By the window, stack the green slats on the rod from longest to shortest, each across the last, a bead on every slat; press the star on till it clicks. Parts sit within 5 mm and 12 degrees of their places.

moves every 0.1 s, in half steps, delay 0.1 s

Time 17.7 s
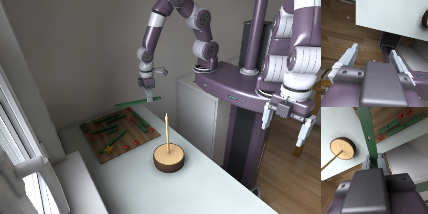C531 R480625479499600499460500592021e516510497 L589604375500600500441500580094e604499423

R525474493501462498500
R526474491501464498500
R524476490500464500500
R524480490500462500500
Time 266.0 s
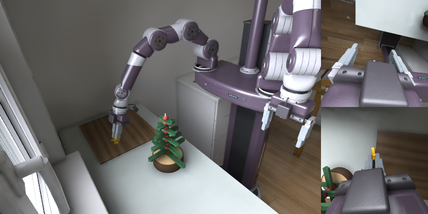C531 R441654442479594473418498557010e493548481 L589605375500600500441500580094e604501424

R563438490502460497500
R561438489502462497500
R561436489502460497500
R561438489502460497500
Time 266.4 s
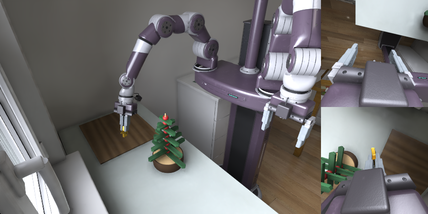C531 R454641440489595470405498531010e501536483 L589605375500600500441500580094e604501424

R560438491499460497500
R560438491499460497500
R559440490499462497500
R559440490499462497500
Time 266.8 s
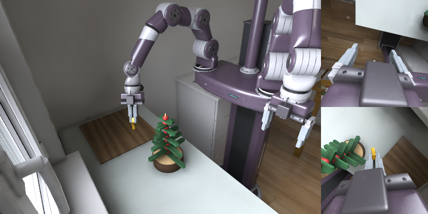C531 R466628437498595468400499503010e509526485 L589605375500600500441500580094e604501424

R559442490499460497500
R560444491499460497500
R560446491499460497500
R560450491497460498500
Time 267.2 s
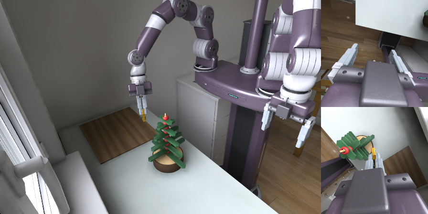C531 R479616435508595469403500475010e517519487 L589605375500600500441500580094e604501424

R560454491497460498500
R560460491497460498500
R560466491497462498500
R555478492496466495500
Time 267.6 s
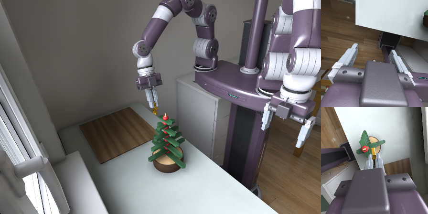C531 R493608432519594470416500446010e523514488 L589605375500600500441500580094e604501424

R547488494498472496500
R534494496497480498500
R522496498498486499500
R511498501
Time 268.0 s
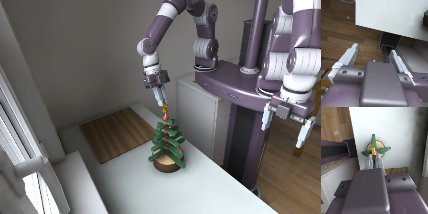C531 R499607431524593472424500435010e525514488 L589605375500600500441500580094e604501424

hold
hold
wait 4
R502500501
R499506502
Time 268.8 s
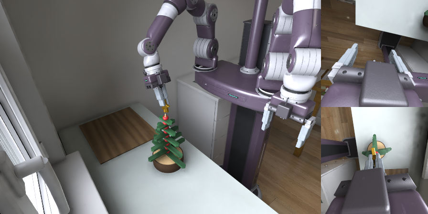C531 R499607431524593472424500435010e525514488 L589605375500600500441500580094e604501424

R499510502
R501510503
R501508503
R501510503
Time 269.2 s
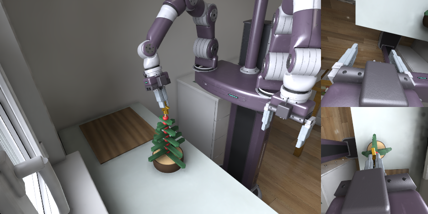C531 R499609431524593472424500435010e525515487 L589605375500600500441500580094e604501424

R501510503
R502510501
R502510501
R501510503
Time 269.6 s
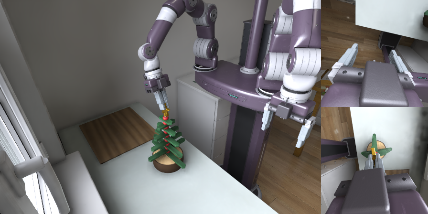C531 R499612431524593472424500435010e524516486 L589605375500600500441500580094e604501424

R501510503
R501512503
R501516503
hold
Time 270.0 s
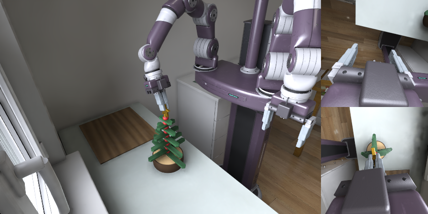C531 R499612431524593471424500435010e523516486 L589605375500600500441500580094e604501424

R497500501500500500500
R499500502
hold
hold
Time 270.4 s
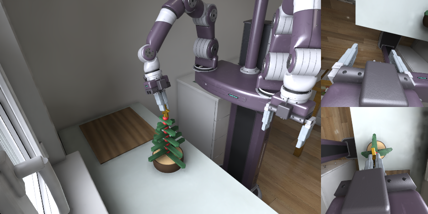C531 R499612431525593471424500435010e523516486 L589605375500600500441500580094e604502424

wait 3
R501498503
R501496503
R502494501
hold
R501494503
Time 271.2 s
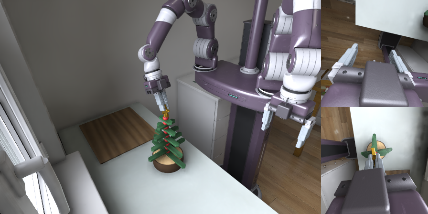C531 R499612431525593472424500435010e524516486 L589605375500600500441500580094e604502424

R501498503
hold
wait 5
R501496503500500500531
hold
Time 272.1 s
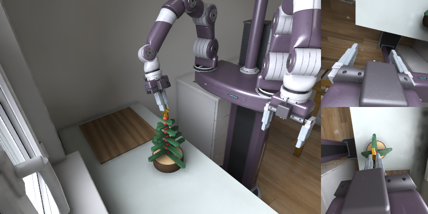C531 R499612431525593472424500435014e523516486 L589605375500600500441500580094e604501424

hold
hold
R502498501
R502484501
R501466503
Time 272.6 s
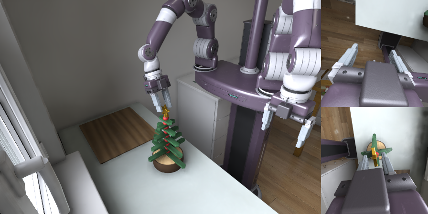C531 R499612431525593472424500435041e524515486 L589605375500600500441500580094e604501424

R502446504
R506432510
R525436537e534456538 Le500502500
R542450563
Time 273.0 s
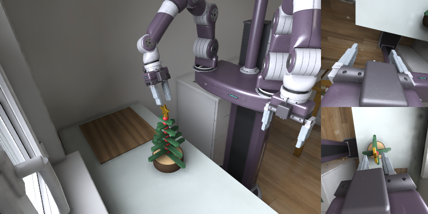C531 R500600433524593471424500435041e529509492 L589605375500600500441500580094e604502424

R549468571
R547484568
R535492552
R523496536
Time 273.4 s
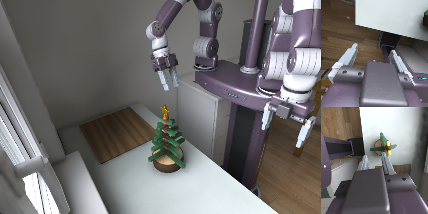C531 R510594447524593471424499435041e540503503 L589605375500600500441500580094e604502424

R512498519
hold
hold
hold
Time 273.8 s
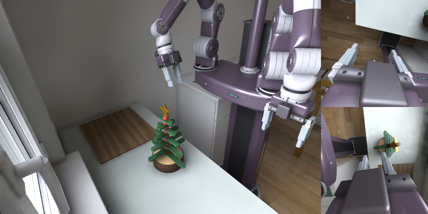C531 R512593450525593471424500435041e541502505 L589605375500600500441500580094e604502424

hold
hold
hold
hold
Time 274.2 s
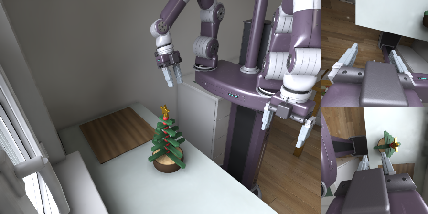C531 R512593450525593472424500435041e541502505 L589605375500600500441500580094e604502424

hold
hold
hold
hold
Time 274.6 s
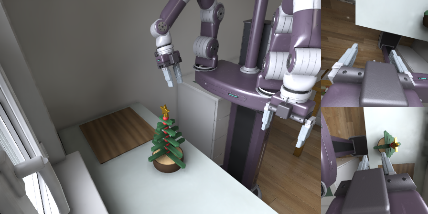C531 R512593450525593472424500435041e541502505 L589605375500600500441500580094e604502424

done
